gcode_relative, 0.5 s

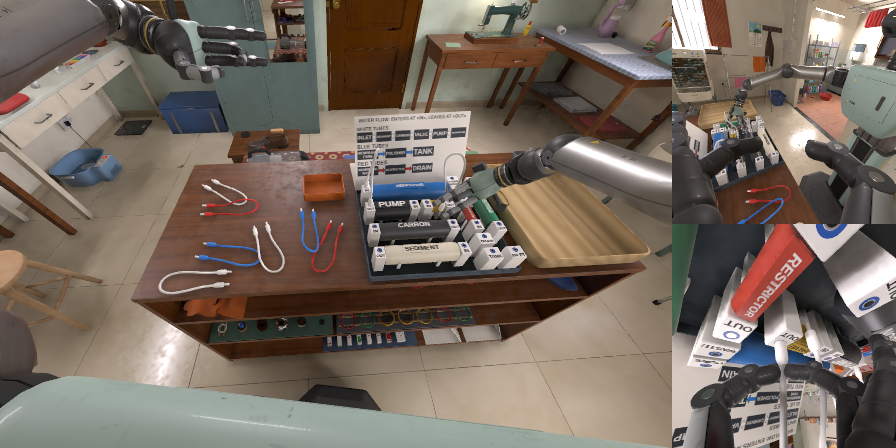R 734 -300 925, 31 54 -78, -82 57 6, 2, tips 0 -12 127, 23 94 136, 0 7 128, -23 97 134. L 598 235 1313, -32 -93 -17, -95 32 1, 43, tips 0 31 129, 23 -102 129, 0 -29 131, -23 -102 129. Base. Head 6 50. Camera 127 9 1476, 63 6 -77, 10 -100 0

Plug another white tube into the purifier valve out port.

T1 G91 G1 X-2.9 Y1.0 Z-0.1 A0.0 B0.0 C0.0 S0.0
T2 G91 G1 X0.0 Y0.0 Z0.0 A0.0 B0.0 C0.0 S42.9
